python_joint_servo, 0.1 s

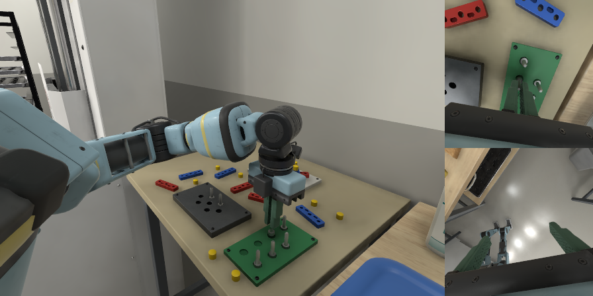R joints 11 126 38 100 -52 99 -150, 415 -379 296, 0 0 -100, 0 -100 0, 110. L joints 74 75 -36 113 85 -105 68, 421 434 51, -1 0 -100, 58 -82 0, 6. Torso joints 405. Base. Camera 317 -4 388, 0 93 -36, 100 -1 -2
right.servo_j([0.194, 2.207, 0.663, 1.738, -0.907, 1.736, -2.617])
right.gripper.move(0.110)
left.servo_j([1.288, 1.313, -0.636, 1.973, 1.492, -1.826, 1.183])
left.gripper.move(0.006)
torso.move(0.405)
base.move(0.000, 0.000, 0.000)

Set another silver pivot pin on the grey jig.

right.servo_j([0.195, 2.206, 0.663, 1.739, -0.907, 1.737, -2.616])
left.servo_j([1.335, 1.321, -0.607, 1.970, 1.533, -1.889, 1.182])
left.gripper.move(0.000)
